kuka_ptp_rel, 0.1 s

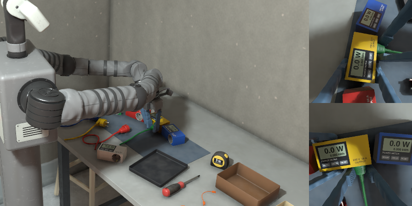R joints 79 -10 -98 44 -124 88 -162, 628 105 28, 11 2 -99, 21 -98 0, 25. L joints 58 33 -58 63 -113 83 -85, 666 173 25, 11 -56 -82, -98 -21 1, 59. Camera -301 -1463 1089, 45 77 -46, 88 -48 6

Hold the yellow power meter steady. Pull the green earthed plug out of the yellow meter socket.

R: PTP_REL {A1 0.18, A2 0.35, A3 -0.37, A4 0.45, A5 -0.10, A6 0.08, A7 -0.36}
R: GRIP(0.2)
L: PTP_REL {A1 0.17, A2 0.26, A3 -0.27, A4 0.19, A5 -0.24, A6 0.17, A7 0.10}
L: GRIP(48.8)
